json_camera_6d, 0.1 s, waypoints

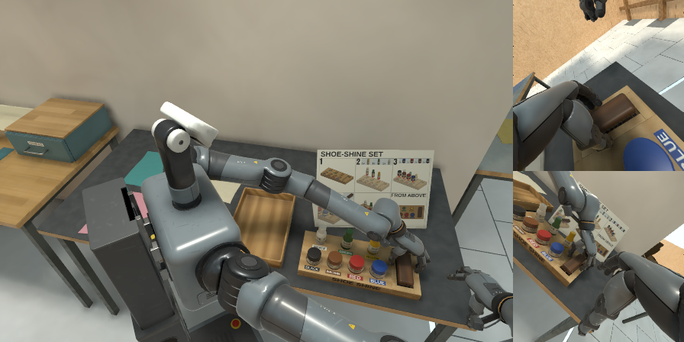R 538 333 836, 5 63 78, 7 -78 62, 96, tips 17 -13 122, 29 106 123, 6 107 125, -18 107 121. L 489 308 1056, 0 81 59, -96 -15 22, 63, tips 17 -8 124, 27 -85 125, 6 -90 124, -13 -40 66. Base. Camera 994, -3 -75 -66
{"right": {"position": [0.538, 0.333, 0.836], "rotation": [-0.997, -0.021, 0.078, 0.065, -0.779, 0.624], "gripper": 0.096, "thumb": [0.017, -0.013, 0.122], "index": [0.029, 0.106, 0.123], "middle": [0.006, 0.107, 0.125], "ring": [-0.018, 0.107, 0.121]}, "left": {"position": [0.489, 0.308, 1.056], "rotation": [-0.267, 0.566, -0.780, -0.964, -0.153, 0.219], "gripper": 0.063, "thumb": [0.017, -0.008, 0.124], "index": [0.027, -0.085, 0.125], "middle": [0.006, -0.090, 0.124], "ring": [-0.013, -0.040, 0.066]}, "base": [0.000, 0.000, 0.000]}

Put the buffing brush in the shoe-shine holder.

{"right": {"position": [0.539, 0.333, 0.835], "rotation": [-0.997, -0.021, 0.078, 0.065, -0.779, 0.624], "gripper": 0.096, "thumb": [0.017, -0.013, 0.122], "index": [0.029, 0.106, 0.124], "middle": [0.006, 0.107, 0.125], "ring": [-0.018, 0.107, 0.121]}, "left": {"position": [0.488, 0.301, 1.049], "rotation": [-0.259, 0.567, -0.782, -0.966, -0.149, 0.213], "gripper": 0.064, "thumb": [0.017, -0.007, 0.124], "index": [0.027, -0.086, 0.125], "middle": [0.006, -0.087, 0.125], "ring": [-0.013, -0.041, 0.066]}, "base": [-0.001, 0.000, 0.000]}
